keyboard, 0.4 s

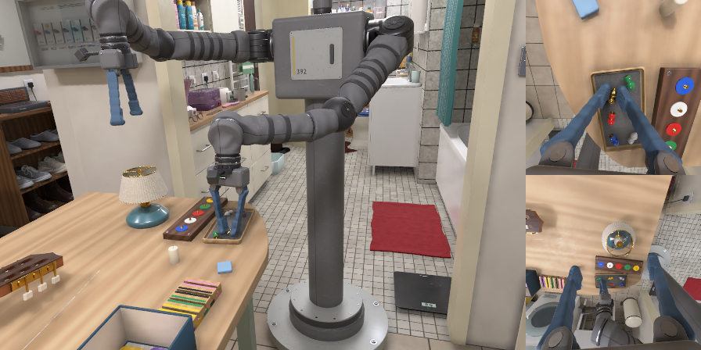R -359 146 957, 0 100 0, 0 0 100, 124. L -112 434 853, -6 99 -12, -90 0 43, 13. Camera 453, -2 32 95, 100 6 0

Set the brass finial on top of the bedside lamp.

L> a1 r19 e1 j1 x13
